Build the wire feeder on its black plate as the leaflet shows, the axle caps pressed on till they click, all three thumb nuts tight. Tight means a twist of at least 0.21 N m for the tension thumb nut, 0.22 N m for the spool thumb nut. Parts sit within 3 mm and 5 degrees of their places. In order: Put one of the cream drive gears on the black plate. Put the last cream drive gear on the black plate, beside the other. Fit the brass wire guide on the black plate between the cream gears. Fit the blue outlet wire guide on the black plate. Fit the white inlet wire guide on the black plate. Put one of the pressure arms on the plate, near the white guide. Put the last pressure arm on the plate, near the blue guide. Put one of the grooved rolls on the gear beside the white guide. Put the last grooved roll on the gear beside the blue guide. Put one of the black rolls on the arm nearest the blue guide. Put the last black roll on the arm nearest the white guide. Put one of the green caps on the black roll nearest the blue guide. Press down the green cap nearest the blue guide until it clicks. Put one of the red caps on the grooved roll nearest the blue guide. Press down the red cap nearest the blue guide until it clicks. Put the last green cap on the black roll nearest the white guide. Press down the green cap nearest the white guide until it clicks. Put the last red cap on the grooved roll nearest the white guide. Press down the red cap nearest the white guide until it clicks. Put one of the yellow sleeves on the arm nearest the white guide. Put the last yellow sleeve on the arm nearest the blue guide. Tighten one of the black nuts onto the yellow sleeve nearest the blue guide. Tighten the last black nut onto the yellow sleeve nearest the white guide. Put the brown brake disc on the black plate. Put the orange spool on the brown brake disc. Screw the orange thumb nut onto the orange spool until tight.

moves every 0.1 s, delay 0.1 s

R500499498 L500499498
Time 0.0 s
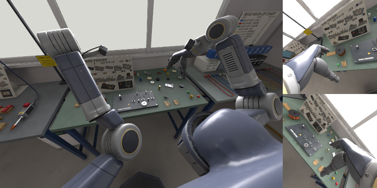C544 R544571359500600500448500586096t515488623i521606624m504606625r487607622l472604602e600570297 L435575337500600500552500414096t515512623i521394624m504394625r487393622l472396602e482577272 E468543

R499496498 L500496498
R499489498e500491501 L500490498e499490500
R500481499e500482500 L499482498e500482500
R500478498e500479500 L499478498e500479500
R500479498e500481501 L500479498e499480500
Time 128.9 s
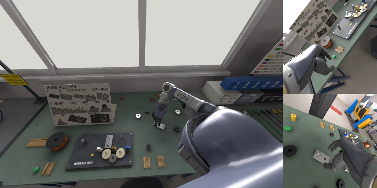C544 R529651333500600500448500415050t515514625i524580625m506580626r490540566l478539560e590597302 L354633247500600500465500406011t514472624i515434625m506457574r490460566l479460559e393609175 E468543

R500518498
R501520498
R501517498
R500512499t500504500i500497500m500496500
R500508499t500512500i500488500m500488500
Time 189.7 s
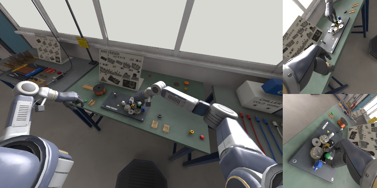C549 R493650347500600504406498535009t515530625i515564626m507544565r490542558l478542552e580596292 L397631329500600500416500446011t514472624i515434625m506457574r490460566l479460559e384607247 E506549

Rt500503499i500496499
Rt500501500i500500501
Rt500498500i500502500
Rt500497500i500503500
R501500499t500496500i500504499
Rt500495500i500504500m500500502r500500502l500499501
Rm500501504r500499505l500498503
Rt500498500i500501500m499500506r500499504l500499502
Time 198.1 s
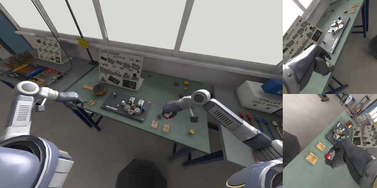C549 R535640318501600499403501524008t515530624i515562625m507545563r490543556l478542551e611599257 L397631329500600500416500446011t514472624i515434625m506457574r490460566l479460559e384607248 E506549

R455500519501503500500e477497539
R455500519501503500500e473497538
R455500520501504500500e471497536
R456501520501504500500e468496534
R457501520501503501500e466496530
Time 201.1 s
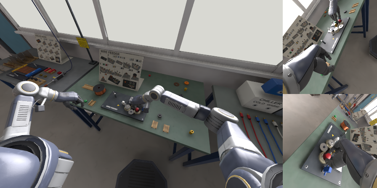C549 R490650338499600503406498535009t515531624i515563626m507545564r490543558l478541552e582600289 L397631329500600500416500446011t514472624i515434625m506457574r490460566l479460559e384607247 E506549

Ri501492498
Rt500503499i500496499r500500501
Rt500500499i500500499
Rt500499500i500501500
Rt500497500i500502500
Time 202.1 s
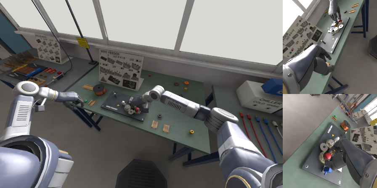C549 R490650338500600503406498535017t515525624i515570625m507544568r490541560l478540554e582600289 L397631329500600500416500446011t514472624i515434625m506457574r490460566l479460559e384607247 E506549

R495485502497500500500i500499500m499500505r500499503l501498503
R491486504m500499504l501499503
R487495505499500500500m500500502r500500502e486492511
R488505504r500500502
R494509502m500500501l500500501
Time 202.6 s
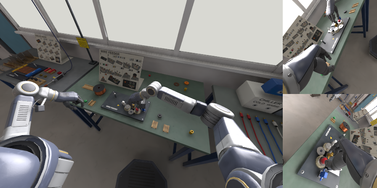C549 R485647340500600500406500535017t515525624i515570625m506543573r490540564l479539558e578597293 L397631329500600500416500446011t514472624i515434625m506457574r490460566l479460559e384607247 E506549

R500509499t500500501r500501501l500500501
R502509498r500501501
Rt501502501
hold
Rt501502500
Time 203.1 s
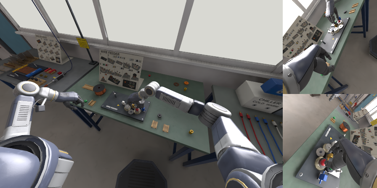C549 R484647341500600500406500535018t514523624i515570625m506543574r490540566l479539559e575597295 L397631329500600500416500446011t514472624i515434625m506457574r490460566l479460559e384607248 E506549

hold
Rt501503500
R504500498 L498502506500498500500t500506500i500495500
R507482497 L493508517500495500500
R519472494501502501500 L487514528500491500500
R538479489501504501500t500499500e534495485 L483518536500488501500i500498500
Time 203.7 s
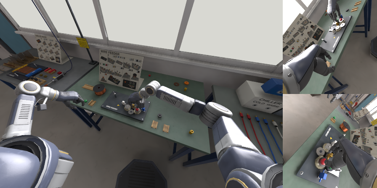C549 R485644340500600500406500535016t515526624i515570625m506543574r490540566l479539559e577596294 L395633333501600500418501443017t514476624i515431625m506457574r490460566l479460559e384606250 E506549

R551490485500505501500e541500475 L482519540500486501500
R554494484500505500500e540503469 L482520542501486501500t501500500
R553496485500504500500e536504467 L482520540501487501500
R552497486499504500500e533504464 L483519535501488501500
R552497485499505500500e530503462 L487516528501491501500
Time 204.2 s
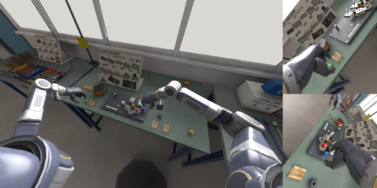C549 R510638333500600501410499543017t515525624i515570625m506543574r490540566l479539559e598596279 L385644355500600499434500425020t515478624i515429625m506457574r490460566l479460559e385603265 E506549

R553496485499505499500e527501461 L492513518501494501500
R554496485499504499500e524501459 L496508509501496500500
R554497485500504500500e520500458
R553497485500504500500e517499458
R552496485499505500500e513498460
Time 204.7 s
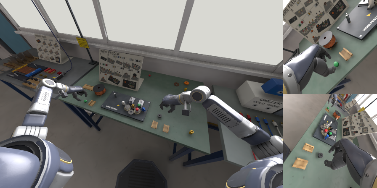C549 R539636325499600501414499551017t515525624i515570625m506543574r490540566l479539559e612597255 L380650364501600499442500419020t515478624i515429625m506457574r490460566l479460559e387601272 E506549

R552496486499505500500e509498462 L501500499
R553497486500504499500e506498464
R553497486500505499500e504497467
R553496486499505500500e503496470
R553496486499504500500e501496474
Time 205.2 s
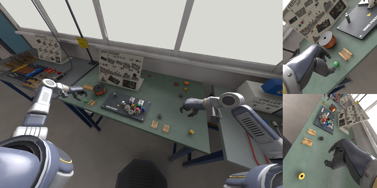C549 R566634318500600501419499558017t515525624i515570625m506543574r490540566l479539559e617597233 L381650364500600500442500419020t515478624i515429625m506457574r490460566l479460559e387601272 E506549

R552496486500505500500e501494477
R552496486500505499500
R552497486500505499500
R549496487500504500500
R544497487499504500500e502492492
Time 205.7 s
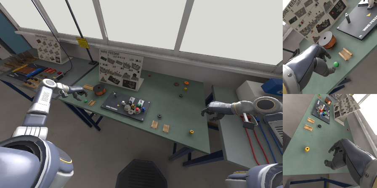C549 R595632311500600501424499565017t515525624i515570625m506543574r490540566l479539559e617595219 L381650364500600500442500419020t515478624i515429625m506457574r490460566l479460559e387601272 E506549

R536498490e503491494
R525498493500502500500
R514498496
R505499497500501499500
hold
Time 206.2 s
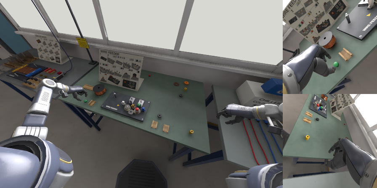C549 R615631305499600501428499570017t515525624i515570625m506543574r490540566l479539559e617592216 L381650364500600500442500419020t515478624i515429625m506457574r490460566l479460559e387601272 E506549

hold
hold
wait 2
R499500500
hold
R499500499
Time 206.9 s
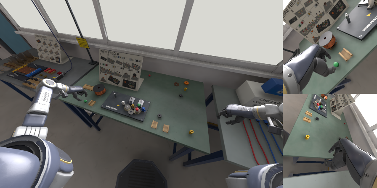C549 R615631305500600500429500570017t515525624i515570625m506543574r490540566l479539559e617592216 L381650364500600500442500419020t515478624i515429625m506457574r490460566l479460559e387601272 E506549

hold
hold
L500506499
L499514500
L500517500
L500517500
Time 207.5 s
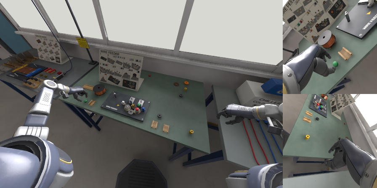C549 R615631305500600500429500570017t515525624i515570625m506543574r490540566l479539559e617592216 L380653364500600500442500419020t515478624i515429625m506457574r490460566l479460559e388602273 E506549

L499514499
L500509499t500496500i500504500
L500505499t500489500i501512500
L500503499t500489500
L500502499500500501500
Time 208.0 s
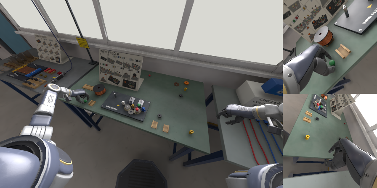C549 R615631305500600500429500570017t515525624i515570625m506543574r490540566l479539559e617592216 L380660365500600500442500419014t515474624i515432626m506457574r490460566l479460559e390604274 E506549

Lt500497499i500505498
Lt501491497i501509497m500500497r500500497l500500498
Lt501487495i502513495
Lm500500497r500500497l501500497
Lt501486496i502514496m500500497r500500497
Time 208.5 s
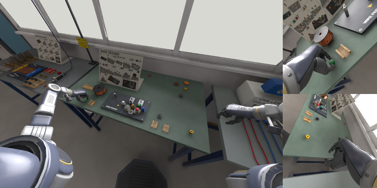C549 R615631305500600500429500570017t515525624i515570625m506543574r490540566l479539559e617592216 L380660365500600500442500419008t515470624i516437625m506456572r490460564l479460558e390604274 E506549

L499500498m500500497l501499498
L499493497m500500497r500500497l500500498
L499484498
L500478499m500500497r500499497l500500498e493491498
L501478499
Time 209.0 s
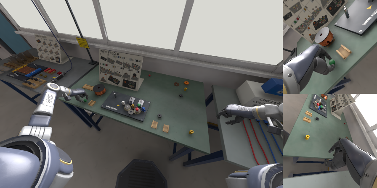C549 R615631305500600500429500570017t515525624i515570625m506543574r490540566l479539559e617592216 L380658364500600500442500419008t515469624i516437625m506456568r490460560l479460555e389604273 E506549

L500483499
L500489499m500500497r500499498l500499498
L500494499
hold
Lm500499499r499499499l500499499
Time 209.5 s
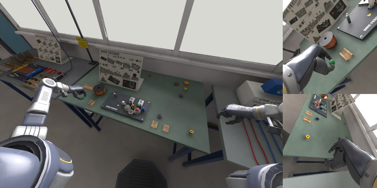C549 R615631305500600500429500570017t515525624i515570625m506543574r490540566l479539559e617592216 L380649365499600500442500419008t515469624i516437625m506456564r490459557l478459552e387601273 E506549

L500499499
E498500
E482502
E453504
E422507
E402509
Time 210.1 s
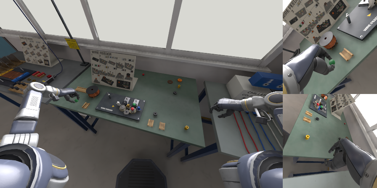C550 R605631319500600500421500561017t515525624i515570625m506543574r490540566l479539559e617592230 L365649350500600500452500412008t515469624i516437625m506455563r490458556l478458551e382601260 E499549

E403509
E424507
E455504
hold
hold
